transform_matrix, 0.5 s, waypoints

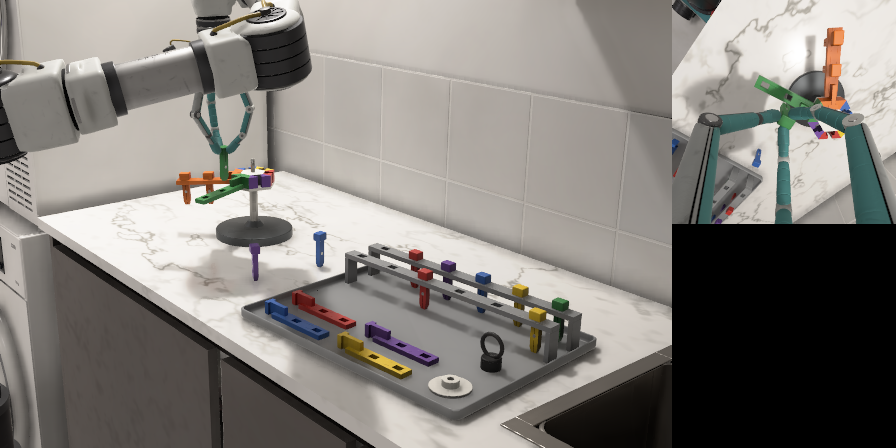R 498 -18 196, 5 2 -100, 97 24 5, 12, tips 0 -11 198, 12 6 199, -12 6 199. Base. Camera -356 -1445 588, 59 75 -31, 79 -62 0
matrix: -0.242 0.969 0.049 0.498 0.970 0.241 0.017 -0.018 0.005 0.051 -0.999 0.196; gripper: 0.012; thumb: 0.000 -0.011 0.198; index: 0.012 0.006 0.199; middle: -0.012 0.006 0.199
base: 0.000 0.000 0.000

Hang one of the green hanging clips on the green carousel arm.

matrix: -0.258 0.965 0.050 0.496 0.966 0.257 0.026 -0.008 0.012 0.055 -0.998 0.181; gripper: 0.000; thumb: 0.000 -0.004 0.196; index: -0.002 0.001 0.194; middle: 0.002 0.000 0.194
